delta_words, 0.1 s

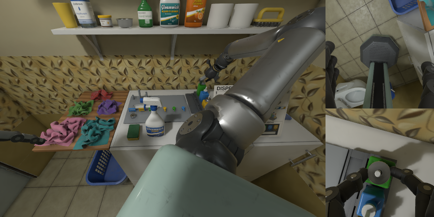R 310 405 740, -17 86 47, 93 -2 37, 29, tips 0 -25 145, 23 96 135, 0 21 146, -23 97 134. L -392 278 101, 0 100 0, 49 0 87, 126, tips 0 76 145, 23 -74 147, 0 -74 147, -23 -74 147. Base. Head -61 42. Camera 1409, 0 68 74, 100 0 0

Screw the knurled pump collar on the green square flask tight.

R left 1 down 2 near 1 cw 10 close 15t500508498i500494504m500487496r500493505 L near 1 tipaway 0 B500500500
